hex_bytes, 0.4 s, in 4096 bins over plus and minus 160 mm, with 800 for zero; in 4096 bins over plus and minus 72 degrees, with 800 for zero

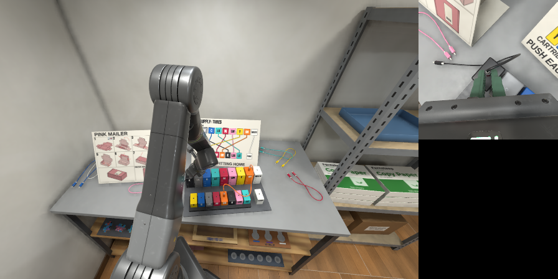R -102 679 570, -42 82 37, 65 -1 76, 11. Base. Head -38 39. Camera 791, 0 62 78, 100 0 0

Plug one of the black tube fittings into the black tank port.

8067FD8008027FA801C3B800800800800800
